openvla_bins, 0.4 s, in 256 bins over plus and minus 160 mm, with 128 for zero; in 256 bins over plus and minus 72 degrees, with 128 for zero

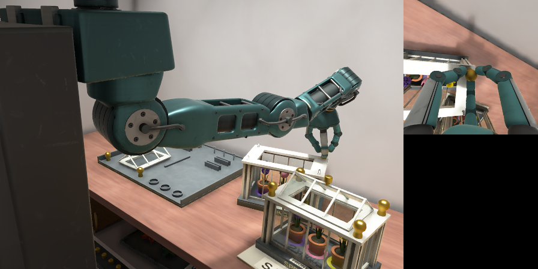R 382 47 1038, 22 86 46, 69 19 -70, 21, tips 0 -18 154, 17 10 154, -16 9 154. Base. Camera 573, 2 -94 -34

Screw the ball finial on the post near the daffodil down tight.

128 128 129 127 161 140 7 128 133 125 120 124 123 136 124 123 128 128 128
